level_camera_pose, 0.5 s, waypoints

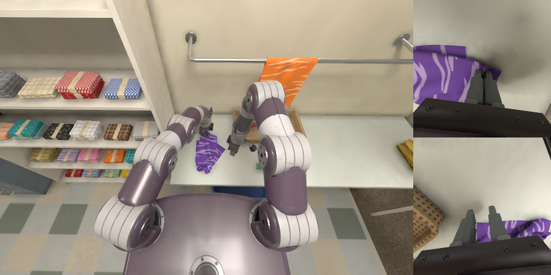R 148 812 427, 0 100 -1, -47 -1 -88, 27. L -9 850 563, 0 100 5, 18 -5 98, 7. Base. Head 0 57. Camera 877, 0 84 54, 100 0 0
R537703357500600499453499412027 L498713391500600505518495598007 B500500500 E500500

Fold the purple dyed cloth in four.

L496700386501600504518496598007
